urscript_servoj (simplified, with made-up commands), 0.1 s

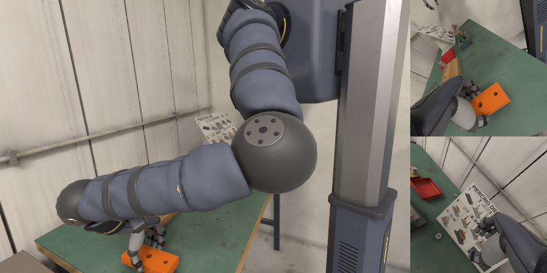R joints 78 71 -82 116 81 -51 6, 501 -249 1113, 0 -1 -100, 77 64 0, 39, tips 15 20 124, 21 74 125, 4 74 126, -12 75 122, -28 76 109. L joints -44 31 42 93 86 -84 -105, 156 487 853, -1 0 -100, -43 90 0, 42, tips 16 -18 124, 21 -75 125, 4 -75 125, -13 -75 121, -27 -71 110. Torso joints 844. Base. Camera -240 598 1206, 78 -59 -21, -62 -78 -8
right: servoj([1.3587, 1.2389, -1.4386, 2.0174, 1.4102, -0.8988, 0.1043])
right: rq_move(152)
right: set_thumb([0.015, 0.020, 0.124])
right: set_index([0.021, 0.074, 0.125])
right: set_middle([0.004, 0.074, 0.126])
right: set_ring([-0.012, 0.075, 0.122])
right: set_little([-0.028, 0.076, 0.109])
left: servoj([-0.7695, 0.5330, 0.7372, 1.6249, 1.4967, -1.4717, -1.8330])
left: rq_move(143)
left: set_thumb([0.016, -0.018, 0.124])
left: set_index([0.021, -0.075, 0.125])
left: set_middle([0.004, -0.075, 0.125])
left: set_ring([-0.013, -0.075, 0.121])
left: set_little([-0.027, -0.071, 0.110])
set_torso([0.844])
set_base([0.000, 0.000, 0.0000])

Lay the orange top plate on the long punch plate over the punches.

right: servoj([1.3568, 1.2420, -1.4391, 2.0162, 1.4127, -0.8951, 0.0993])
right: set_ring([-0.012, 0.074, 0.122])
right: set_little([-0.028, 0.077, 0.109])
left: servoj([-0.8248, 0.5134, 0.8287, 1.7687, 1.5327, -1.4894, -1.6817])
left: rq_move(182)
left: set_thumb([0.017, -0.046, 0.117])
left: set_index([0.021, -0.059, 0.122])
left: set_middle([0.004, -0.066, 0.123])
left: set_ring([-0.012, -0.071, 0.121])
left: set_little([-0.027, -0.071, 0.109])
